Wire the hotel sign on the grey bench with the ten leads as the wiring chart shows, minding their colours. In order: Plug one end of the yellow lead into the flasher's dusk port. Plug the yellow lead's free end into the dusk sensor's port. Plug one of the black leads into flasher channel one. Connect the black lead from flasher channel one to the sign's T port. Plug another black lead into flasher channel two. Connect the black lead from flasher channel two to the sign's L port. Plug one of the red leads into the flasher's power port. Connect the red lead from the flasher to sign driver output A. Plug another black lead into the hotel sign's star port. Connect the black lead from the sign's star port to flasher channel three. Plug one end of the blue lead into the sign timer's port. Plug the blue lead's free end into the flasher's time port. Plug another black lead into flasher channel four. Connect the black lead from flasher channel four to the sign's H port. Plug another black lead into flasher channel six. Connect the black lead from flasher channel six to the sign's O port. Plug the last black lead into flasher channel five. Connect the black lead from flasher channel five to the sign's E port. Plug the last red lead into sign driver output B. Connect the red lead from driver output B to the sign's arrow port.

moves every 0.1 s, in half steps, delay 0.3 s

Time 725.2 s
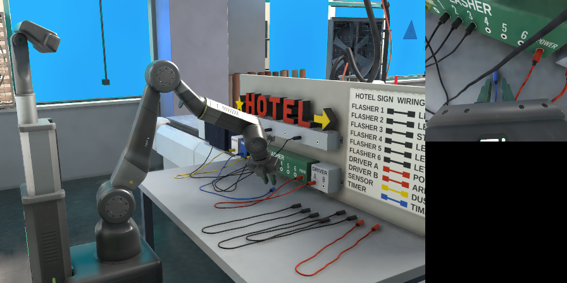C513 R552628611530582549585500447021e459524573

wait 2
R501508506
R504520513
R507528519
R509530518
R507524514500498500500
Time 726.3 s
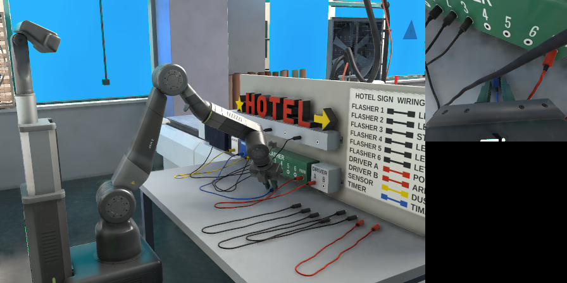C513 R554635615530582549585500448021e465527576

R498498501500500500479
hold
hold
R499498498
hold
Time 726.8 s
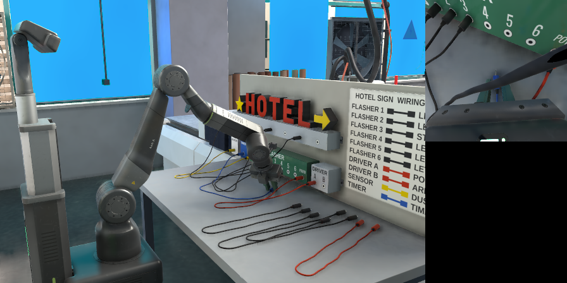C513 R554636616529582549586500448021e466528576

hold
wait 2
R496488497
R494476492
R488460484
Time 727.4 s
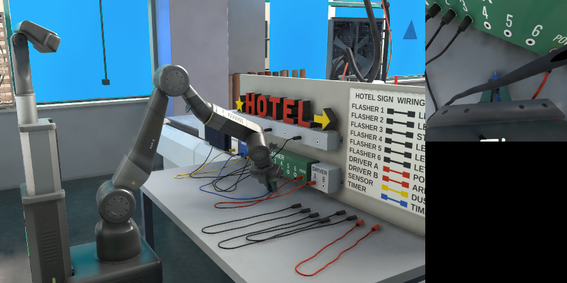C513 R555636616529582549586500448013e466528576

R483444479
R476426474500502500500
R468418471500504500500
R457414472500506500500
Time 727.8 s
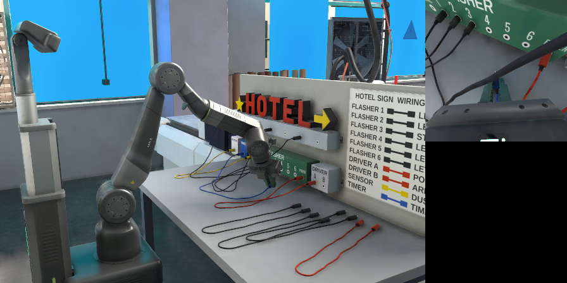C513 R553630614530582549586500448013e462526575

R451416477500510500500
R446420489500512500500
R445426502500514500500
R457434526500516500500
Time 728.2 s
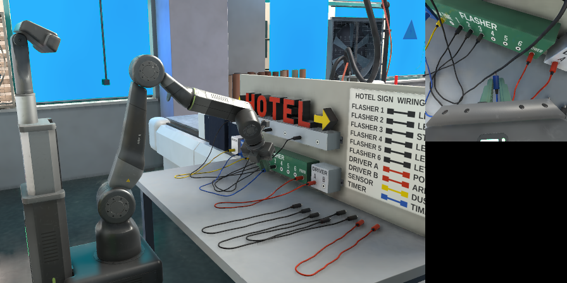C513 R545612608532582548583500445013e448520569

R468442549500516500500
R475456572498514501500
R479466588500514500500
R476476596503514501500
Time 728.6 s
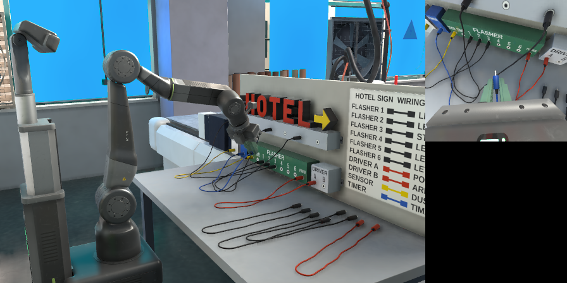C513 R535596611537582544576500435013e429516564

R470482597503516501500
R466494595500516500500
R465506593500514500500
R475522586503514501500
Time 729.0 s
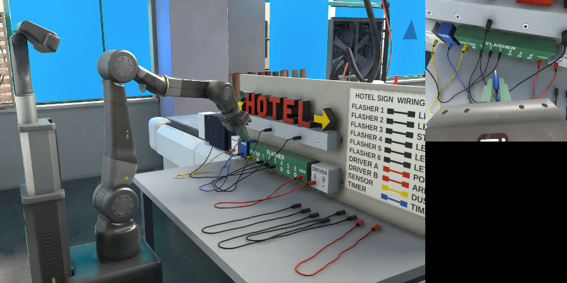C513 R530589630541582539569500427013e426516565

R490538579503516501500
R507556572500516500500
R519568566500514500500
R527574560500514500500
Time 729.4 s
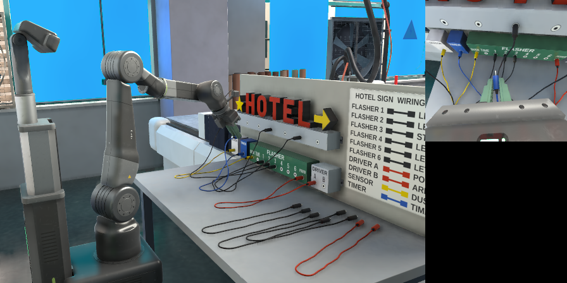C513 R524592650546582534560500420013e429517572

R530572557502512499500
R533566549502510499500
R534560537500508500500
R530548525
